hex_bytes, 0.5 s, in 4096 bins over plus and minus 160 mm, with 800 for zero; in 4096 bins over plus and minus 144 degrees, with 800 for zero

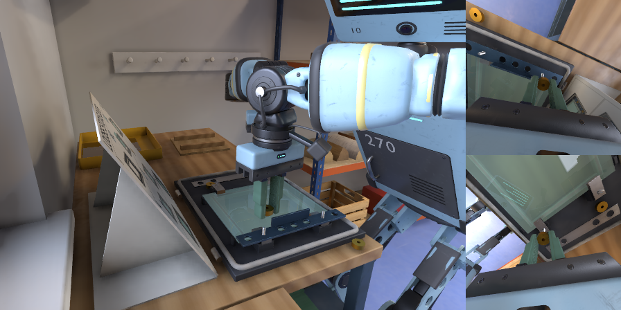R 92 274 721, 0 100 0, -100 0 -2, 22. L 64 270 456, -1 100 -1, -83 -1 -56, 22. Base. Camera 372, 0 35 94, 100 -1 0

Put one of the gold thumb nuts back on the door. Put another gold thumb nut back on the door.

7CD8079748008007F9FFF7D37F89808008017E8FEE800800800
